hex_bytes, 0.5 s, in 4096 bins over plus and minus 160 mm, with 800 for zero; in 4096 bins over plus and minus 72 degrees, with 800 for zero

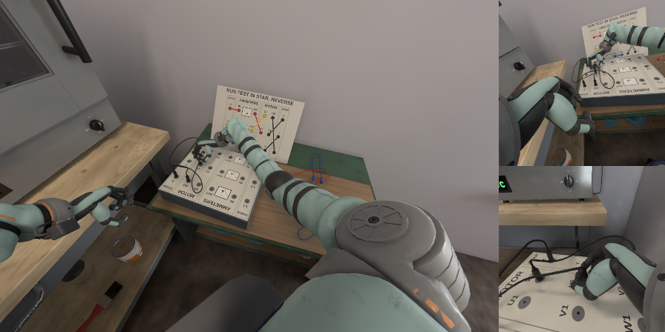R -162 506 458, -32 70 -64, -88 3 48, 0, tips 16 31 89, 17 41 88, 6 37 57. L -245 388 182, 47 88 8, 18 0 -98, 11, tips 14 -22 90, 14 -57 92, 6 -36 62. Base. Head -36 41. Camera 613, 7 74 66, 100 -9 0

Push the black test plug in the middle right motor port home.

85581B7C1800800800EA58057C08017F78838097F47FA83F8017EF807800800800DC0800800800800800800800800800800800800800800
